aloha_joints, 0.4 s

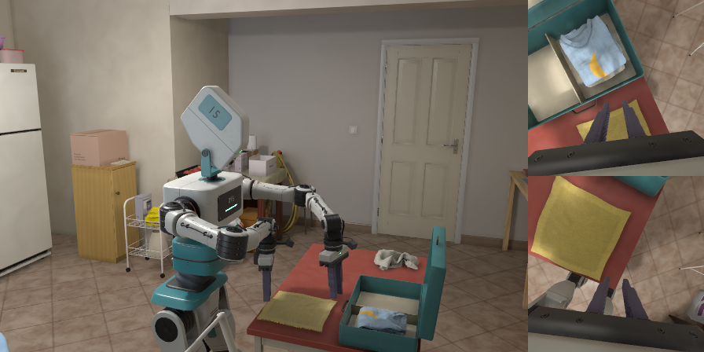R joints 89 29 -98 125 83 -84 80, 325 -79 128, 2 -1 -100, 28 -96 1, 30. L joints 88 7 -93 66 85 -83 43, 556 15 138, 9 0 -100, -28 -96 -2, 30. Torso joints 388. Base. Camera 880 -1538 895, -36 91 -21, 93 36 0
[1.530, 0.128, -1.630, 1.153, 1.479, -1.445, 0.746, 0.23, 1.552, 0.510, -1.717, 2.178, 1.447, -1.463, 1.389, 0.23, 0.388, 0.000, 0.000, 0.000]

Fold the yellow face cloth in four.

[1.427, 0.063, -1.655, 1.143, 1.453, -1.408, 1.032, 0.23, 1.422, 0.374, -1.784, 2.155, 1.310, -1.427, 1.713, 0.23, 0.386, 0.000, 0.000, 0.000]
